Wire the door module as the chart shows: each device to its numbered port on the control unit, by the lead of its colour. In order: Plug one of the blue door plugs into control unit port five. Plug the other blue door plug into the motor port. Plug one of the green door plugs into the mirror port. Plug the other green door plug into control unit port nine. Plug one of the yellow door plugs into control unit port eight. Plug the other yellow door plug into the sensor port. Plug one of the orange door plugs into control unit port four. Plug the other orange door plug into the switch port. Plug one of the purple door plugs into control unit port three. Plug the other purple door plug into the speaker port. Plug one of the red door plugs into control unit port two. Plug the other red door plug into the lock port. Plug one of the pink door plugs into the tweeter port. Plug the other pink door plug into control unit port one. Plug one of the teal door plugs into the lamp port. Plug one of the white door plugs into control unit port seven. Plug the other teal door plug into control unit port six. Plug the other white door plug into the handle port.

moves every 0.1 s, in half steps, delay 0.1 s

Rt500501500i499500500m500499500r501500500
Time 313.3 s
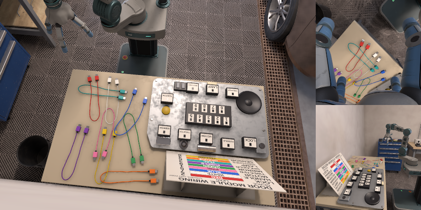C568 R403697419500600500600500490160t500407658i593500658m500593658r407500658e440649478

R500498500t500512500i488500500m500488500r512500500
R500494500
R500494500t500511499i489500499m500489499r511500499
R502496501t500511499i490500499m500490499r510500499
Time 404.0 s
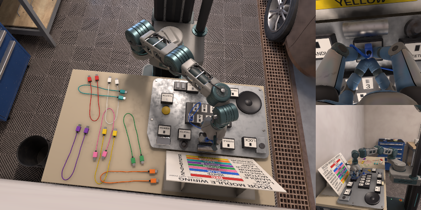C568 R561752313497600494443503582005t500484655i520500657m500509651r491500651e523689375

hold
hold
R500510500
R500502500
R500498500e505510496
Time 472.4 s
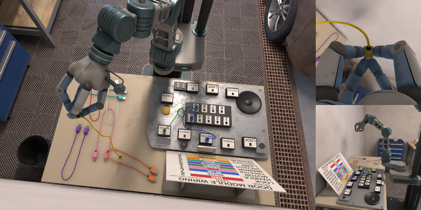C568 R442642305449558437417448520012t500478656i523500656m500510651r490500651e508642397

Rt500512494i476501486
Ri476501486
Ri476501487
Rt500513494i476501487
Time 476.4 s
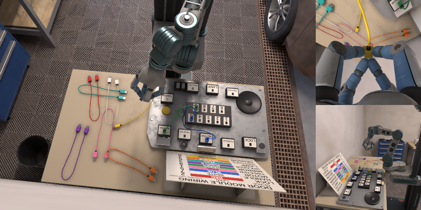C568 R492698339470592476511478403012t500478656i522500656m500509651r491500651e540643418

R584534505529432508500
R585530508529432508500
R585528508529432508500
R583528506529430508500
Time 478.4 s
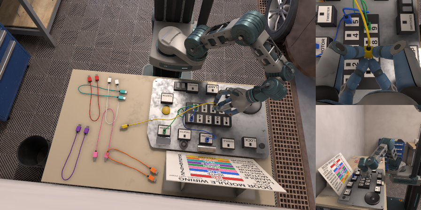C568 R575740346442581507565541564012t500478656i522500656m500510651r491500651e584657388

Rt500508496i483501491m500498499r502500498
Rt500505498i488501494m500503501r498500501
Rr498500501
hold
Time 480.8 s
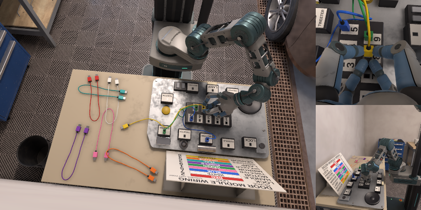C568 R564752347437577504558544569018t500477657i523500656m500514653r487500653e582656388

R503494499499502463500t500511495i482499491m500494496r506500496
R503494499500502461500i483499492m500495497r505500497
R504492498501502460500t500507497i490498495m500501500r499500500
R504494498500502458500t500508496i489498495m500501500
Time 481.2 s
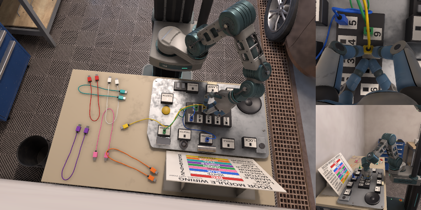C568 R565751347457590504567528568015t500477657i522500655m500511651r490500651e569648393

R501494498500502458500t500510496i487498494m500498499r502500499
R497494501499502456500t500511495i486498493m500496498r504500498
R494494501500502454500t500512495i484498492m500494497r506500497
R494494501499502453500i484498492
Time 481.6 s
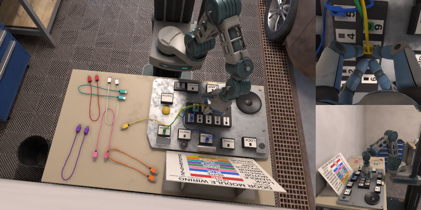C568 R566750347486599504574508567016t500476657i522500655m500512651r489500651e556643400

R497496501499502466500i485498493e469496513
R500498500501500488500i485498493r504500498
Ri485498493m500496498
R503502499501500503500i484497493
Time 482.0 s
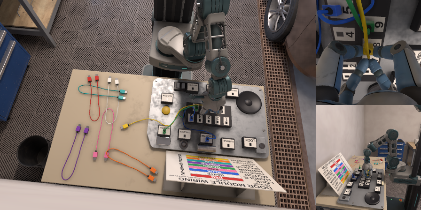C568 R565749347508600503574492566015t500477657i522500656m500511651r490500651e550642403

Ri484497493
Ri484497493
Ri484497492
Ri484497492
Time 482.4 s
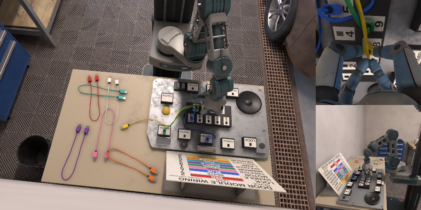C568 R566749347506600503574493566015t500477657i522500656m500511651r490500651e550642403

Rt499515493i481497489m500492495r508500495
R503502499499500504500t499522488i471497482m500482488r518500488
R504502501497500508500t499523488i470497481m500481487r518500487
R504502501498500506500i470497481
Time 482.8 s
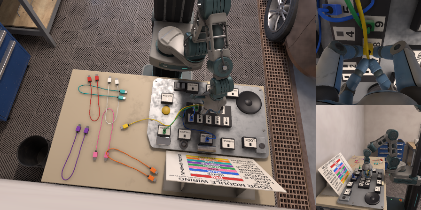C568 R566749347505600503575494566014t500477657i521500655m500510651r491500651e550642403

Rt499522488i470497481
R502506501t499522488i470497481r517500488
R502510501t499522488i470497481
R502514501t499522488i470497481
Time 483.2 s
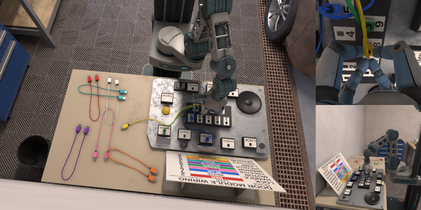C568 R566749347502600502575497566013t500477656i521500655m500509650r492500650e551642403

R499518502i470496482
R499516502i470496482
R497518501i470496482
R497518501t499522489i470496482
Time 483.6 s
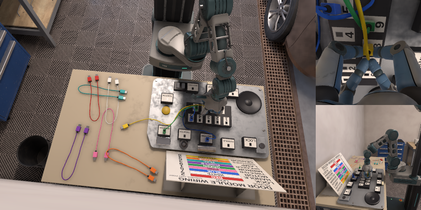C568 R566751347502600502575498567013t500478656i521500655m500509650r492500650e552643401

R499516502t499522489i470496482
Rt499522489i470496482
Rt499522489i470496482
Rt499522489i470496482
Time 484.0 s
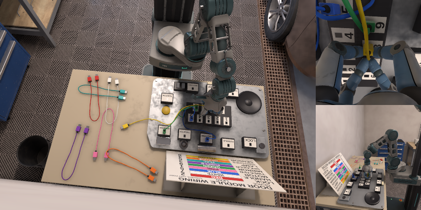C568 R566752347502600502575498567013t500478656i521500655m500509650r492500650e552643401

Rt499522489i470496482
R497514501t499522489i471496482
R497510501t499522488i471496482
R500504500
R500500500
R500496500i470500481
hold
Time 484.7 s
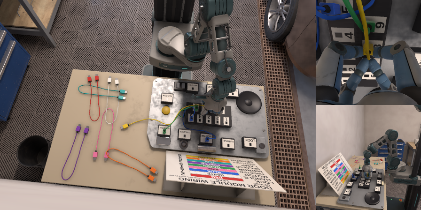C568 R566752347502600502575497566013t500478656i521500655m500509650r492500650e551643402

Rt500520489i473500483m500485490r514500490
Rt500522488i470500481m500482488r517500488
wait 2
R500496500t500512495i484500492m500491495r509500495
Rt500499500i501500500m500501500r499500500
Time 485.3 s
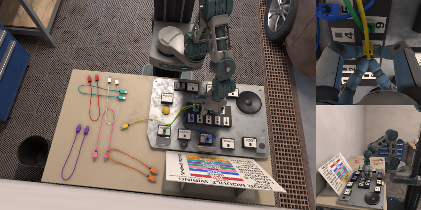C568 R566751347502600502575497566013t500477656i522500655m500510651r491500651e551643402

Rt500498500i502500500m500502500r498500500
Rt500497500i503500500m500503500r497500500
Rt500498499
R497500501
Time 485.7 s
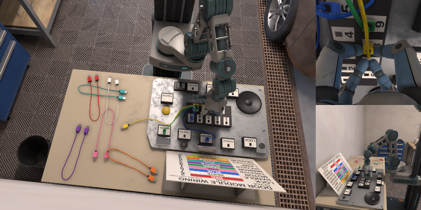C568 R566751347502600502575497566020t500474657i525500656m500513651r488500651e551643402

Ri501500499
hold
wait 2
R499482502493500500500t500499500i501500500m500502500r498500500
R499458502485500497500
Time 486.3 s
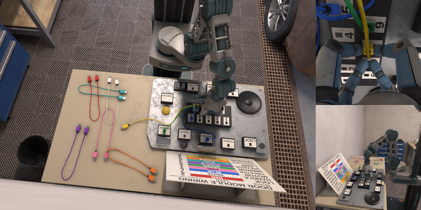C568 R566751347502600502575497566021t500473656i526500655m500514651r487500651e551643402

R498424503473502493500
R491404503464508492500t500499501i500500501m500507503r492500503
R462410498466530493500t500499501i502500501m500510504r489500504e490516624
R432434492475552495500t500498501i502500502m500511505r488500505e504518590
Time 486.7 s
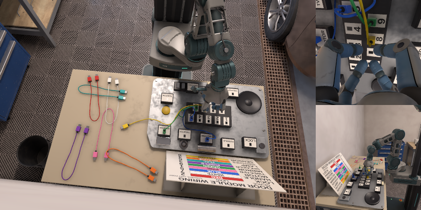C568 R565737347506598484576506564026t500472656i527500655m500516652r484500652e548642422

R420460486482566495500i503500502m500509504r491500504
R420478486486570493500i502500501m500506502r494500502
R421486487487572491500m500504501r496500501
R421492487487570491500
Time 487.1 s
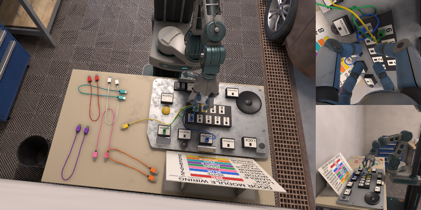C568 R550726345499594467596509525039t500470657i530500657m500528657r472500657e549646436

R420496486485570490500
R417496486482570490500e521498495
R414496487482570490500e531490483
R414498487481570492500e532484471
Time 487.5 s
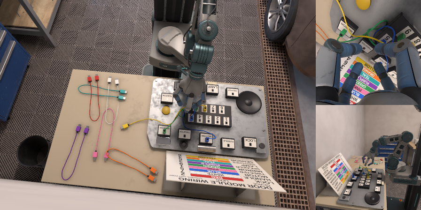C568 R532725342488591460596501473041t500470657i530500657m500530657r470500657e552646436

R411500485478568492500e522484464
R407502484477568491500e510486461
R404502485474568492500
R400504482473566493500
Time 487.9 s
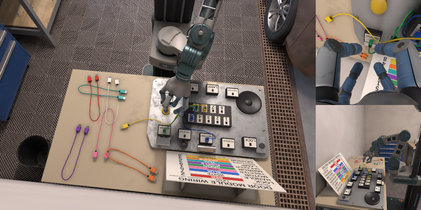C568 R513725339473586457571487430041t500470657i530500657m500530657r470500657e557643429

R396506482470566494500
R393512479468566493500
R390522480468564493500
R388534479468562493500
